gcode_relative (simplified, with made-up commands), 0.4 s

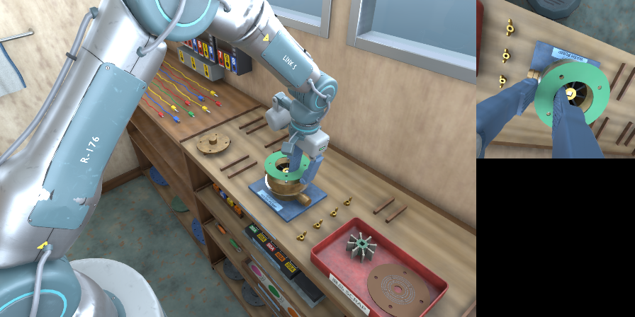R 608 82 117, -1 14 -99, 0 99 14, 29. Base. Camera 163 -356 676, 41 65 -64, 80 -59 -8

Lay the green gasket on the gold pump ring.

G91 G1 X-0.3 Y0.0 Z-9.0 A0.0 B0.0 C0.0 S24.5
